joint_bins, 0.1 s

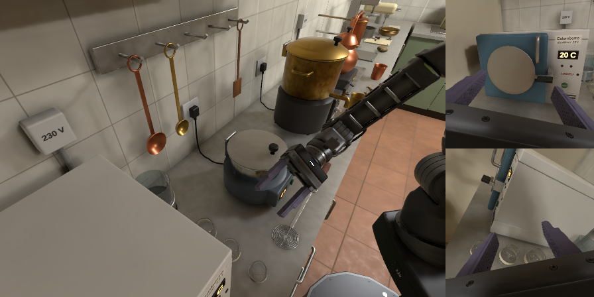R joints 27 -8 -5 144 92 48 -8, 486 -232 1064, 81 49 -30, 56 -56 61, 74. L joints 2 2 -27 144 115 61 -2, 521 213 1083, 88 -46 -7, -46 -85 -27, 110. Torso joints 555. Camera 652 78 1517, -11 -74 -66, -99 15 0

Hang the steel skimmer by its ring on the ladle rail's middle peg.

132 119 128 126 92 126 126 98 128 128 128 128 128 128 128 255 128
